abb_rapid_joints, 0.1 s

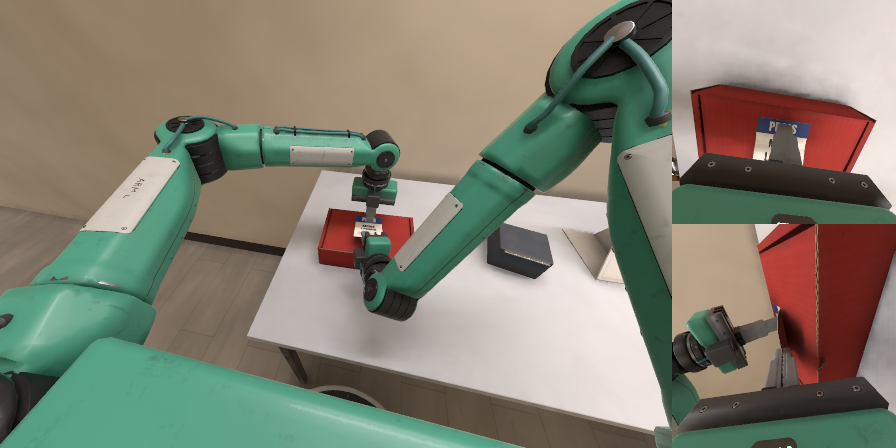R joints 120 -6 -142 130 -164 83 66, 521 22 103, 90 28 -32, -33 -1 -94, 0. L joints 95 18 -98 87 95 -83 71, 609 18 88, 0 0 -100, 3 -100 0, 0. Torso joints 509. Base. Camera 134 18 541, 68 15 -72, 21 -98 0
T_ROB_R: MoveAbsJ [119.7,-5.7,-141.6,130.0,-163.5,83.2,65.9], vmax, fine, tool0;
T_ROB_R: g_MoveTo 0.2;
T_ROB_L: MoveAbsJ [94.9,17.8,-98.3,87.4,94.9,-83.4,70.7], vmax, fine, tool0;
T_ROB_L: g_MoveTo 0.0;
Set_torso [508.5];
Set_base [0.0,0.0,0.0];

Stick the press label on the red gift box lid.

T_ROB_R: MoveAbsJ [119.8,-5.5,-141.5,130.0,-163.7,82.8,65.9], vmax, fine, tool0;
T_ROB_R: g_MoveTo 10.4;
T_ROB_L: MoveAbsJ [94.5,17.7,-98.5,87.2,94.8,-83.2,70.5], vmax, fine, tool0;
T_ROB_L: g_MoveTo 0.2;
